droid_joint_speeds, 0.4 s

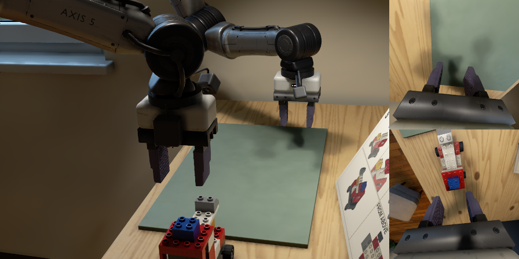R joints 77 60 -106 95 80 -64 -63, 496 -386 201, 1 0 -100, 98 20 1, 48. L joints 21 8 -28 84 16 -99 -53, 493 131 82, 0 0 -100, -98 -18 0, 45. Torso joints 497. Base. Camera 842 -959 537, -45 81 -38, 88 47 -6

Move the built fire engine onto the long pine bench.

[0.06, 0.04, 0.02, 0.05, 0.03, -0.08, 0.00, 0.49, 0.00, 0.00, 0.00, -0.01, 0.00, 0.01, 0.00, 0.52, 0.002, 0.000, 0.000, 0.000]
